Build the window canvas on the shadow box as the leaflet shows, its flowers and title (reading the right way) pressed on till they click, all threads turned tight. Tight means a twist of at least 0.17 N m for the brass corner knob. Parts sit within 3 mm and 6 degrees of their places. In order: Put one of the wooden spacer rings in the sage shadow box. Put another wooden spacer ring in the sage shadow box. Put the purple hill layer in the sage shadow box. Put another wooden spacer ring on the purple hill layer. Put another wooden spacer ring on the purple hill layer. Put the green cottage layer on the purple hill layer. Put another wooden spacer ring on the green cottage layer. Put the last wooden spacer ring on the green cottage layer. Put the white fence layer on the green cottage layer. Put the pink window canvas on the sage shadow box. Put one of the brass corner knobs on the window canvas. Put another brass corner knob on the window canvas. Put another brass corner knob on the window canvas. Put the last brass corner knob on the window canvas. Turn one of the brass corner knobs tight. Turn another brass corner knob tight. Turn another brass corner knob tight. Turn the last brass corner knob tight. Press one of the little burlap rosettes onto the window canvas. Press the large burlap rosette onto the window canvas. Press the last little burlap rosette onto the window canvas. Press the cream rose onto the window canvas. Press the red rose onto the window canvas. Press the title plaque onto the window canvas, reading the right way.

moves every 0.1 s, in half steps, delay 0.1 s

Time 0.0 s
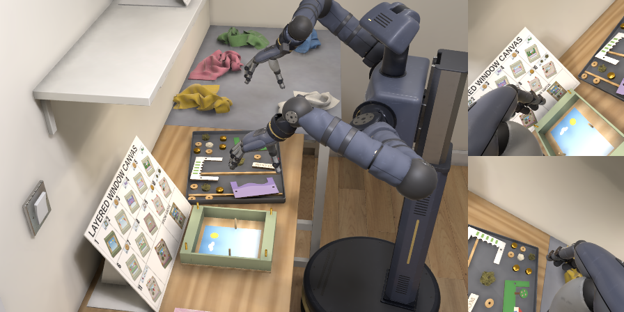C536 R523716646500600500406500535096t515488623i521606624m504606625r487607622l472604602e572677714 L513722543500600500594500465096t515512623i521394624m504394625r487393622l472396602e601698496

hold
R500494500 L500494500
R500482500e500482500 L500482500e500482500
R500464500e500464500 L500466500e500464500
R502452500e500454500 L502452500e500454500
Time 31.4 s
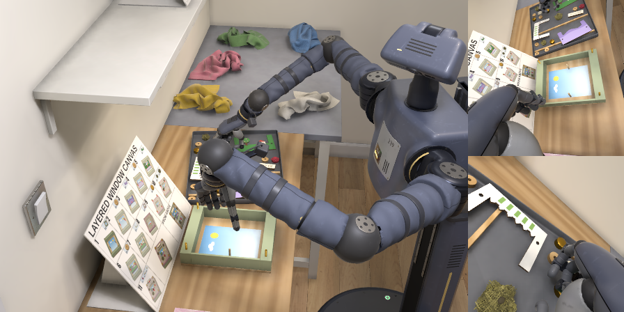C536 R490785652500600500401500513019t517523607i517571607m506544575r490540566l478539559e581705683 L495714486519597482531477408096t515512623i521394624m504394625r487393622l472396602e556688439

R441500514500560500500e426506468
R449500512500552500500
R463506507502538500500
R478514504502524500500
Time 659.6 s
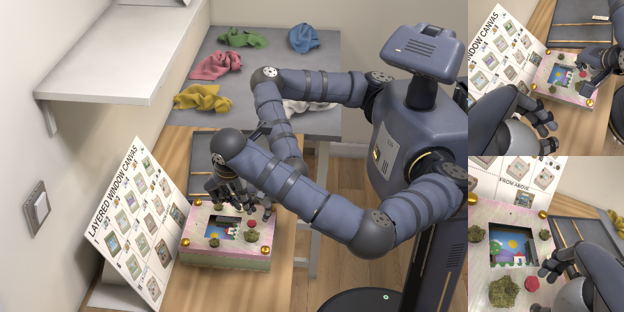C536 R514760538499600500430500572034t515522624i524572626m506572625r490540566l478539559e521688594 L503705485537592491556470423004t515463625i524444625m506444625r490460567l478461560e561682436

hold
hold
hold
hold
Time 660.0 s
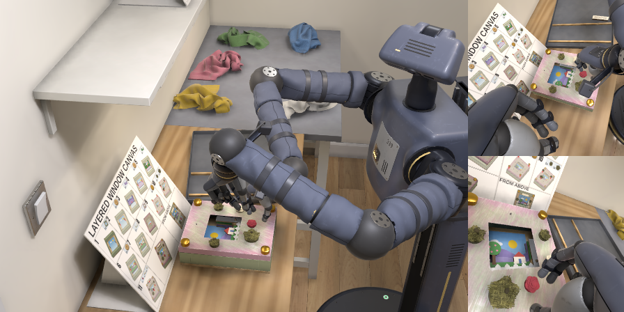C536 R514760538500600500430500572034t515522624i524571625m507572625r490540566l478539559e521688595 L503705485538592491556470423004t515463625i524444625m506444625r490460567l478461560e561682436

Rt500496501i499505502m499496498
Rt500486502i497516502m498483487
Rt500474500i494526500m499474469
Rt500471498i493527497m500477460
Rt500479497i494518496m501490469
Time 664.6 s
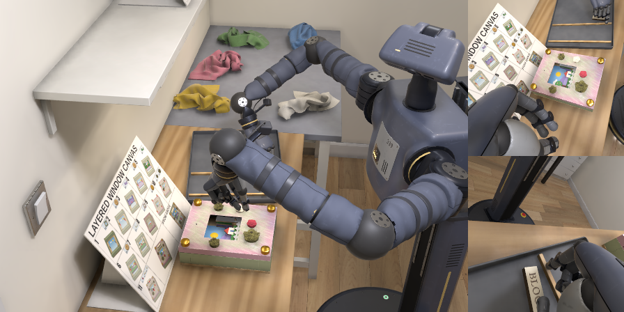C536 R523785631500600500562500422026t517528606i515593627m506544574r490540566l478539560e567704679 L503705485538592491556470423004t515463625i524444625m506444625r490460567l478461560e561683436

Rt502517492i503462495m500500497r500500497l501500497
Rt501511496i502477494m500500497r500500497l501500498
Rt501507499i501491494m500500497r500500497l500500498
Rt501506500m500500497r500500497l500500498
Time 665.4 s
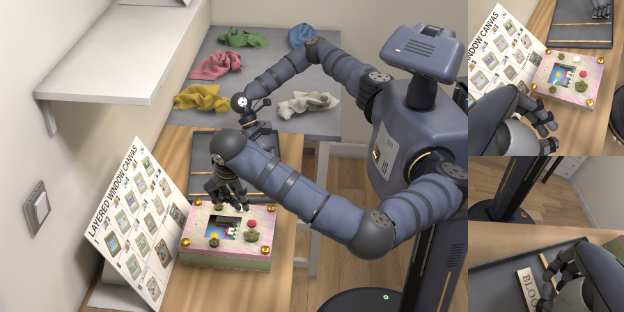C536 R522785632500600500562500422005t518540604i516577621m506543573r490540564l479539558e567703679 L503705485538592491556470423004t515463625i524444625m506444625r490460567l478461560e561683436

R499522510i500497492
R499526510i500496493
R498520504i501496495
R500512500t500497500i501496497
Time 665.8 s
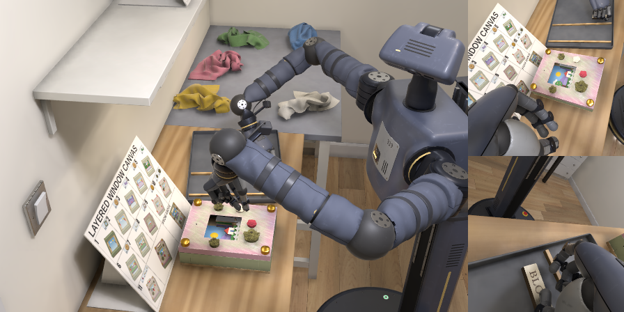C536 R522789633500600500562500422010t517537607i515580610m506544574r490540566l479539559e567704679 L503705485538592491556470423004t515463625i524444625m506444625r490460567l478461560e561683436

Rt500495500i501496499
R502502506t500494501i501495500
R501502516i500495500
R500502522t500492501i500495500
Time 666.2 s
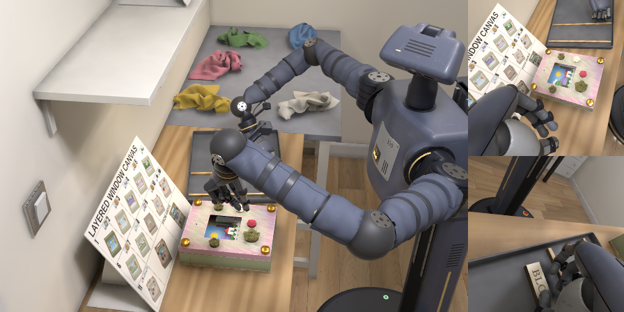C536 R522790633500600500562500422010t517534606i517574608m506544574r490540566l479539559e566705678 L503705485538592491556470423004t515463625i524444625m506444625r490460567l478461560e561683436

R500502524i500495500
R501502518i501495500
Ri500495500
R502496502i501495500
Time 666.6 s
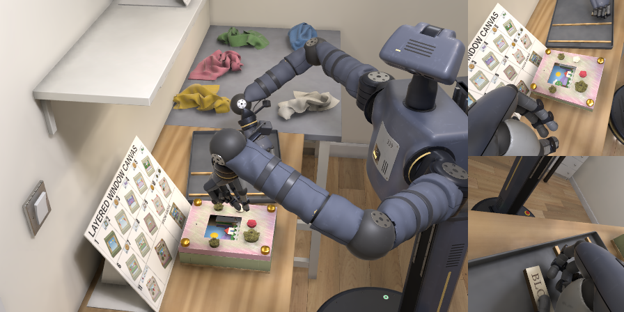C536 R522790638500600500562500422012t517529605i517568608m506544574r490540566l479539559e568705679 L503705485538592491556470423004t515463625i524444625m506444625r490460567l478461560e561683435

R500488502i501495500
R500474502i500495500
R500464500i500495500
R500472498i500495500
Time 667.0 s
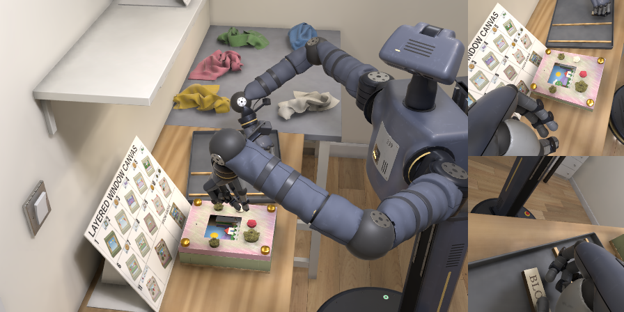C536 R522788638500600500562500422011t517527606i518562608m506544574r490540566l479539559e569704680 L503706485538592491556470423004t515463625i524444625m506444625r490460567l478461560e561683436

Rt501509497i502492496m500500499r500501499l500500499
R500498500t500501500i500499500r500501500l500499500
Rt500504501i500500501m500500501r500500501l500500501
Rt500502501m500500501l500500501
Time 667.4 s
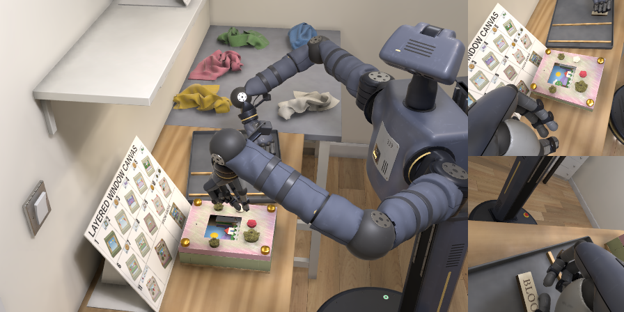C536 R522784638500600500562500422003t518532605i519555606m506544573r490540565l479539559e570704680 L503705485538592491556470423004t515463625i524444625m506444625r490460567l478461560e561683436

Rt500504500
Rt500504500
R500496500502504500500t500493500i499511499
R500490502500508500500t499489500i498514499
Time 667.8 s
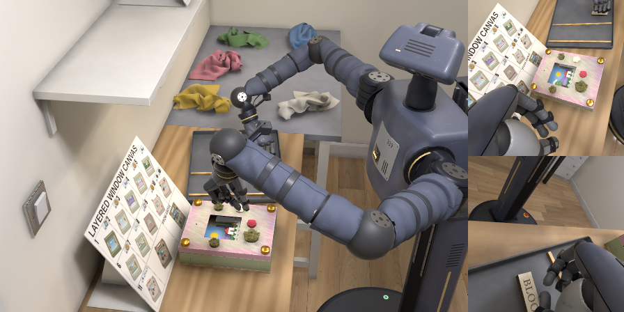C536 R522784638500600500562500422001t517534606i519557608m506544574r490540566l479539560e570704680 L503705485538592491556470423004t515463625i524444625m506444625r490460567l478461560e561683436

R498492504500520500500
R498500504500536500500i499505500e523496512
R498510506500550498500
R495514508500560500500
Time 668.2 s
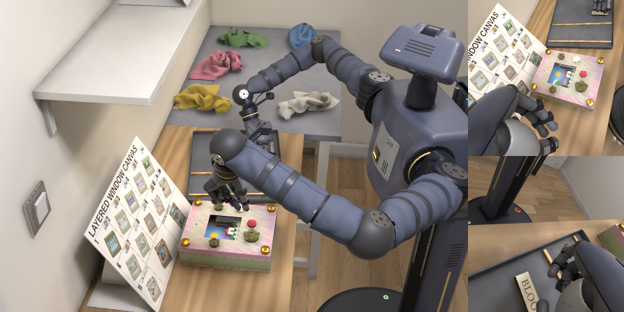C536 R522783639500600501550501413018t517524606i517571607m506544574r490540566l479539560e574703682 L503705485538592491556470423004t515463625i524444625m506444625r490460567l478461560e561682435

R495514508500562500500
R495512508500560500500
R498510506500552502500
R500508504500538502500
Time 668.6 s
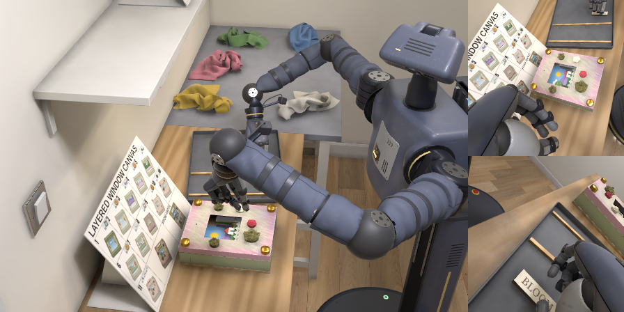C536 R521786640501600501508501400019t517523606i517571607m506544574r490540566l479539560e583704684 L503705485538592491556470423004t515463625i524444625m506444625r490460567l478461560e561682435

R500504502498524502500
R498502502
R500500500500502500500
R500500500
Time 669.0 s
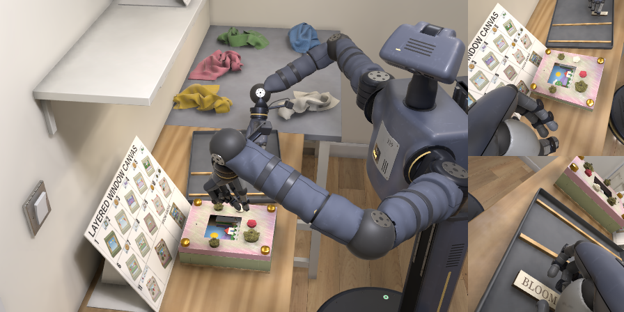C536 R521787641500600500487500401019t517523606i517571607m506544574r490540566l479539560e588704685 L503705485538592491556470423004t515463625i524444625m506444625r490460567l478461560e561682435

hold
R500504500
R500508498500498500500
R500514498
